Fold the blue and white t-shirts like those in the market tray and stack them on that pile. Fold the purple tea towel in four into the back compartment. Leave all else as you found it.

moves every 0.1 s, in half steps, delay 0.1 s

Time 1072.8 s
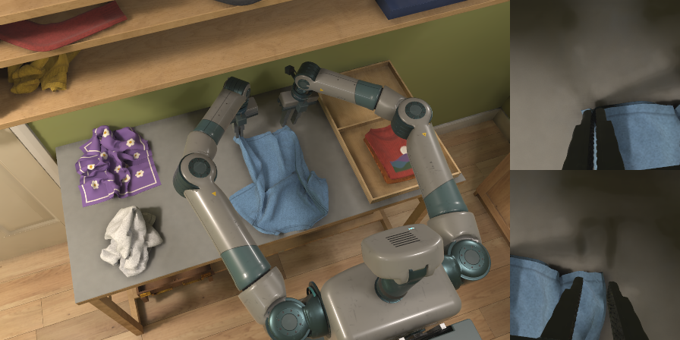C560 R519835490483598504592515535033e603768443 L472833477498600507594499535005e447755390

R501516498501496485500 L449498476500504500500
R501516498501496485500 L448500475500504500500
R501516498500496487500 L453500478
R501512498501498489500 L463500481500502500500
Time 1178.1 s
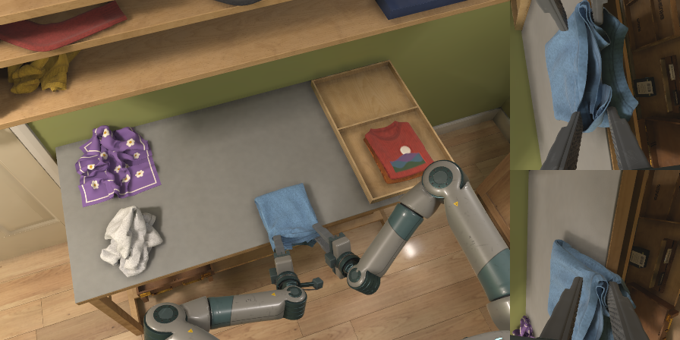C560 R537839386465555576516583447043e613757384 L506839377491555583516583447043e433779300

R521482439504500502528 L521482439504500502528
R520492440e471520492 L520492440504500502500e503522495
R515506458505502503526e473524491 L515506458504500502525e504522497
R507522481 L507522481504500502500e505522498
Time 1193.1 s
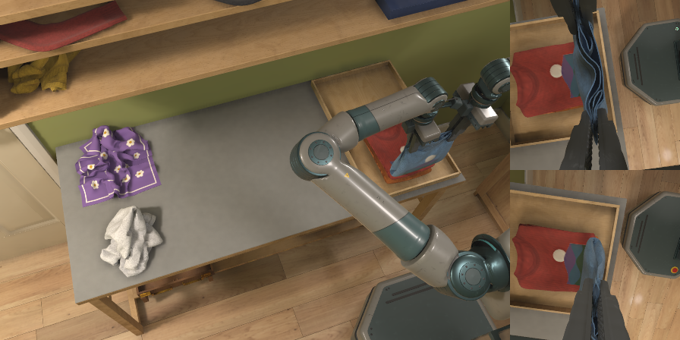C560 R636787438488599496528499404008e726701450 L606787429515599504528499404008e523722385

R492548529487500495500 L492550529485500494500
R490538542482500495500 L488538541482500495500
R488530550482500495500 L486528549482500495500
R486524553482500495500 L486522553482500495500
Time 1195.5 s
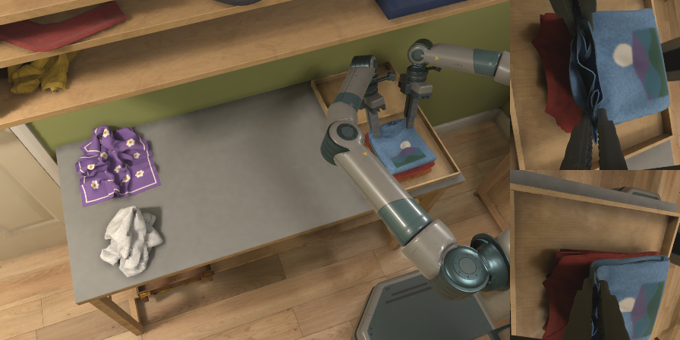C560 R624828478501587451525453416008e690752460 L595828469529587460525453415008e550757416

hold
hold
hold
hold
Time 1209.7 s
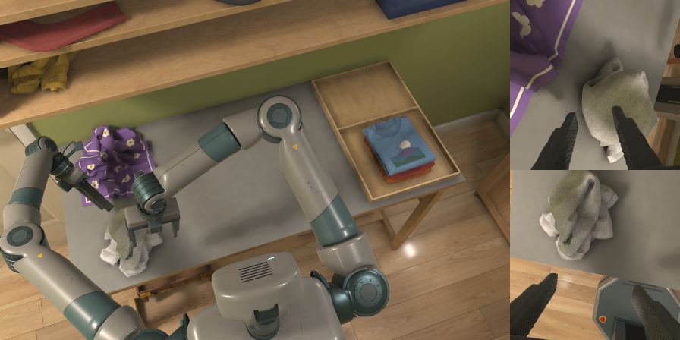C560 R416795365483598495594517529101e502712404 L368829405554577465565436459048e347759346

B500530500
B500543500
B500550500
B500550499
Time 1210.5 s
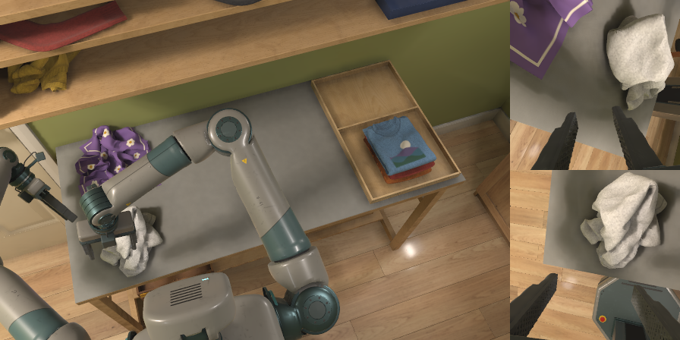C560 R388795357484599495594517529101e476712396 L340829397554576465564435459048e320758338

hold
hold
hold
hold
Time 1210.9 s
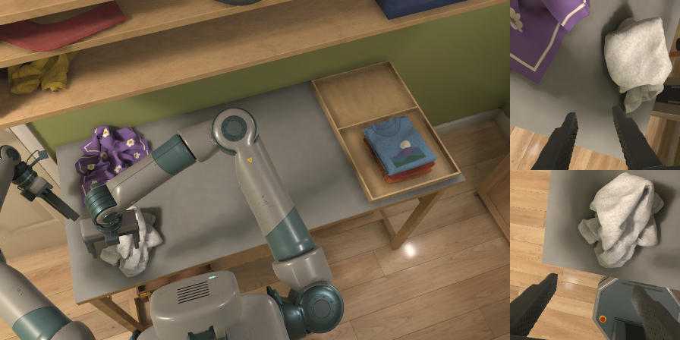C560 R390795357483598495594518529101e477712396 L342829397554577465565436458048e320758338

hold
hold
hold
hold
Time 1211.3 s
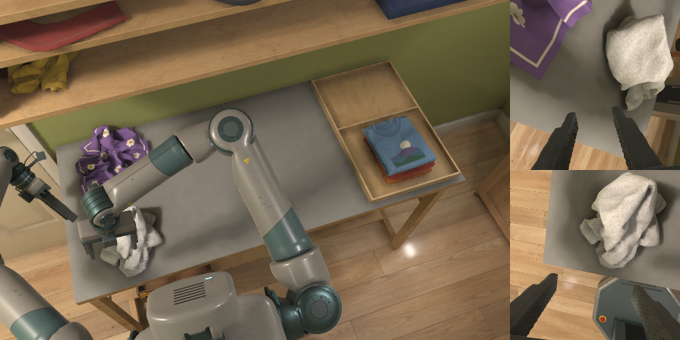C560 R389795357483598495594517529101e476712396 L341829397554577465564436459048e320759338

hold
hold
R503498499500508500497 L500494496503502499500
R504498502500516500494 L499488493505502498500
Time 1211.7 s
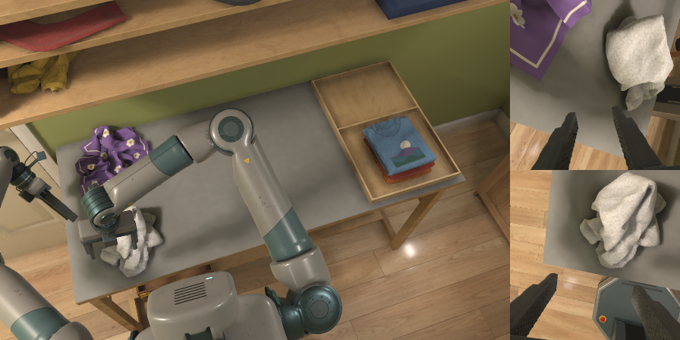C560 R389795357483598495594517529100e476712396 L341829397554577465564436458048e320759338

R504498502499528497500 L497480489510504498500
R501500503500538496497 L494474486513506498503
R499500502498546495500 L490470484515506497500
R500502504500548496497 L490468484516508495504
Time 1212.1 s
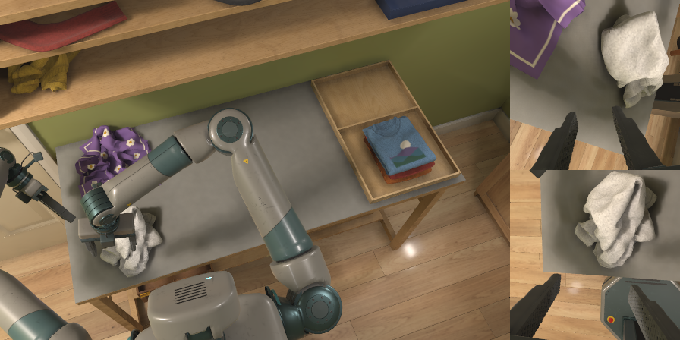C560 R389795357485599498598515511092e475709394 L340826395554578468562437453051e317757333

R500502504500550496500 L490468484516508495500
R502504505500550496496 L493470483516508495500
R501504503498550495500e482482479 L491470482515508497500
R501506503498550495497 L492470480515508497503
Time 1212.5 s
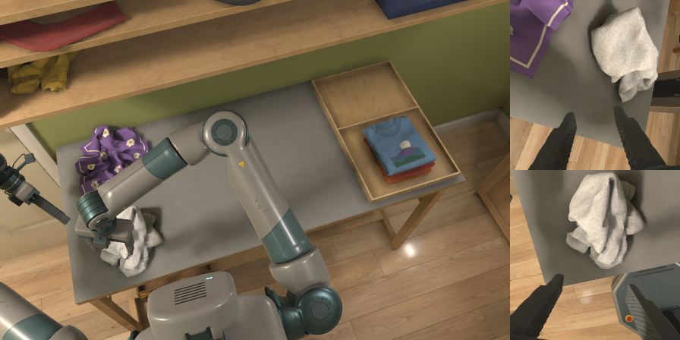C560 R389796358487599501598513483085e472706391 L338822393555579473558440445052e313755327

R500504504498548495500 L494470481515508497500
R500506504500548496497 L494472481516508495500
R501506507500548496500 L496474482516506495500
R500508504500550496496 L496474482516508495503
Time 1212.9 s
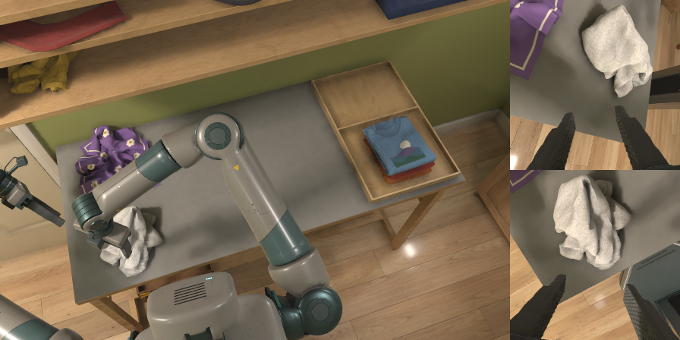C560 R388797359491600503591510460079e470704388 L336818390556580477555444438055e310753322

R500506504500550496500 L498474481516508495500
R500508504498550495497 L497474480516508495500
R499508506500550496500 L499476479516508495500
R500510504500550496497e477494479 L499476479516508495503e488492467
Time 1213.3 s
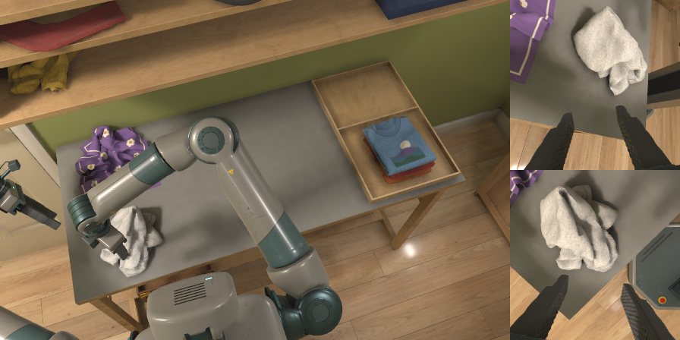C560 R388799360495600505574507433072e467702385 L335814387557580483550449430058e306752314

R500510504502548496500e476490476 L501478480515508497500
R500508504504548497497e479490476 L501478480517506498500
R500510504504548500500e477490475 L503478481518506500500
R497512505506550501500 L504478479518508500500
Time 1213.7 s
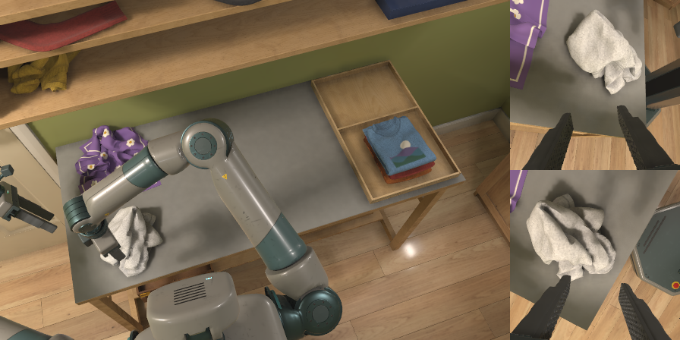C560 R388801361499600507553506416066e463700381 L335811384558581488546455423061e304751307

R497512505508550502500 L504478479518508500500
R497514505509548500495 L505478478518508500503
R497516505511548501500 L503480477520508501500
R496518507511548501497 L503480477520508501500
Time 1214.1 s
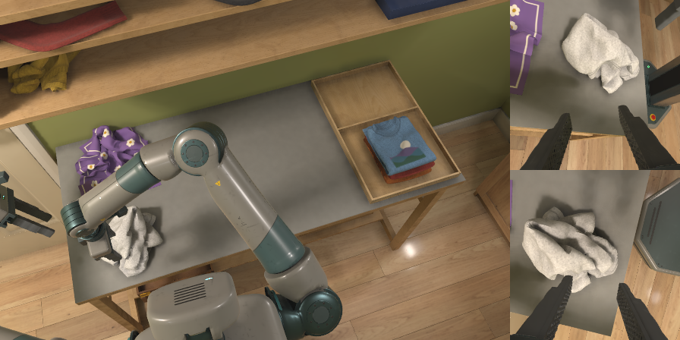C560 R387803362501599511528510405061e459698376 L335807381557582494543464417064e301750300

R497520505510548503500e471512483 L503480477519508503500
R497522505508550502500e473524495 L505480478519508503500
R497522505508550502500e474540507 L507482479519508503500
R495524506509548500495e472542506 L508482477518508500504
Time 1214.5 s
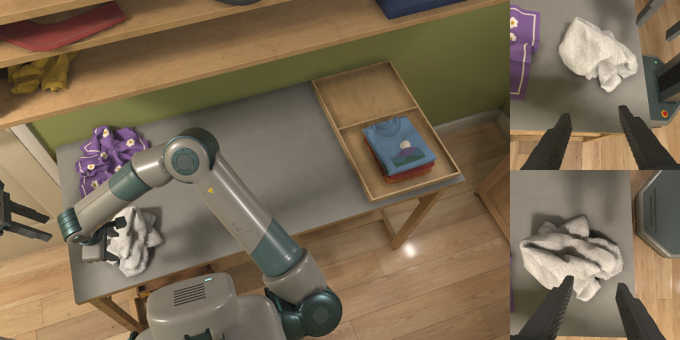C560 R386807364504599515501515401058e455700374 L336805377556583500539474412064e300750292

R495524506511548501500e472550510 L507482474518508500500
R493526505511548501497e474558516 L505482473518508500500
R495526504511548501500e475568523 L507484474520508501500
R495528506510548503500e475566518 L508484475520508501500
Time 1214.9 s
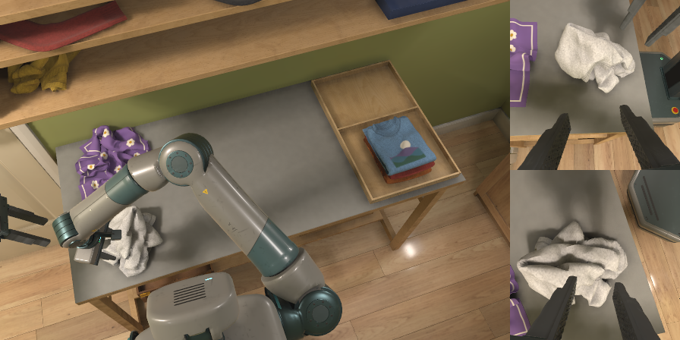C560 R384811365509598519474521406050e451708376 L336802373556583506535483408068e299750284

R495528506510550503500e476566517 L508484475520508501500
R495528506508548502496e474558507 L508486475520508501500
R495524504508540502500e478550504 L508488477515506501500
R496518503506530501500e481540502 L507490481511504501500
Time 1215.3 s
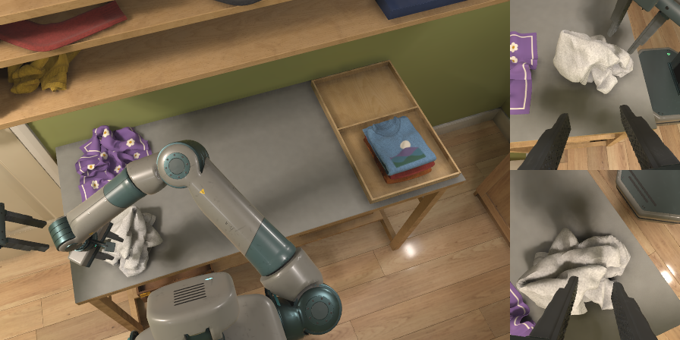C560 R383816366513597520450524417046e448717378 L337801370555582513531493405068e298751276

R499510502504518500500 L506492489506502501500
R502504501
hold
L504498497
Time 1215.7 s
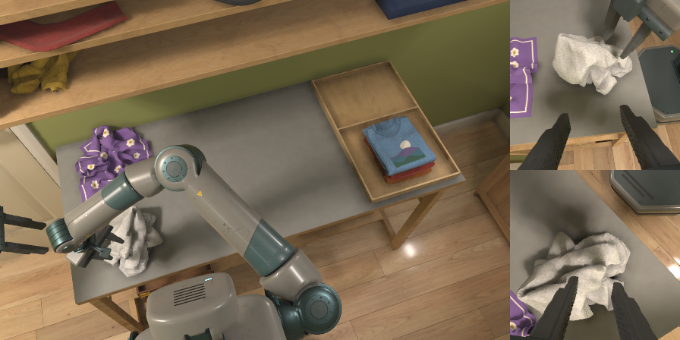C560 R383817366515597521444526421046e447720379 L337800369555582514531496405068e298751274

hold
hold
R503504499500502500500
R503512499
R503526499500504500500e490534506
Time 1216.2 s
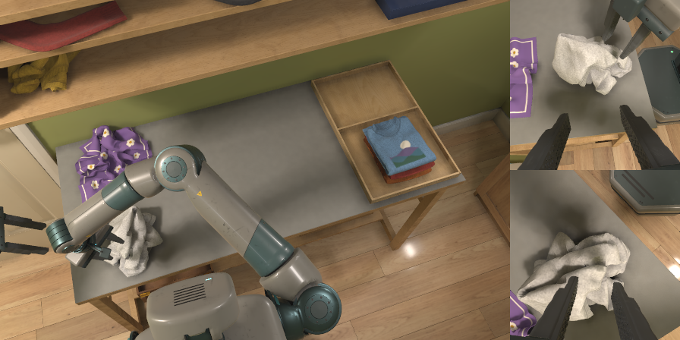C560 R383818366515597521444526422046e447720378 L337800368555582514531496405068e298751274

R505536498502506501500e488546510
R505544498503508499500e490562515
R507546499503508499500e490566515
R505546498504506497500e490576515
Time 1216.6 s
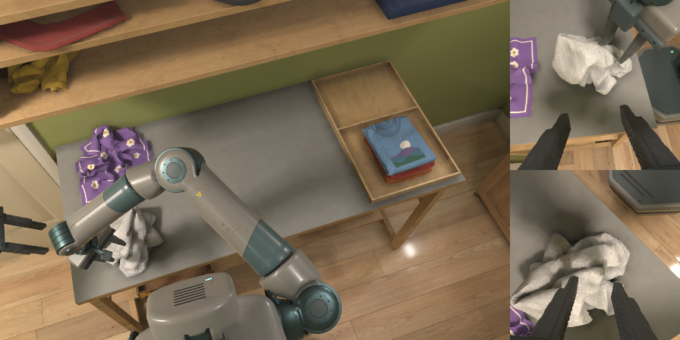C560 R383823366516596521441527423046e446725380 L337800368555582514531496405068e298751274

R504544500504504497500e493582517
R506544501506504497500e493588514
R507544504506504497500e491584509
R507538504506502497500e493574505
